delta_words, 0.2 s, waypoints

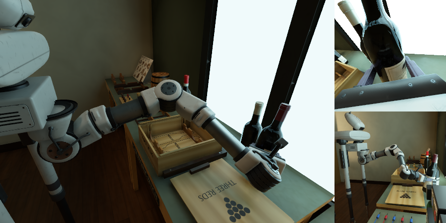R 374 415 511, 51 28 81, 82 10 -56, 74. Base. Camera 576, 0 44 90, 100 -1 0

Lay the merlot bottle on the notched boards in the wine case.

R left 83 up 54 away 38 tipnear 6 ccw 3 tipleft 17 close 10 B500500500
